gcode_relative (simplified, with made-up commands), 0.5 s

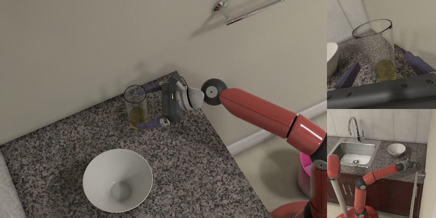R 663 -7 75, 89 32 -32, 34 -94 0, 110. Camera 283 784 1417, 20 -51 -84, -95 -32 -3

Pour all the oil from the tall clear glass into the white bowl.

G91 G1 X25.2 Y8.5 Z-8.9 A0.4 B-0.2 C0.1 S86.1
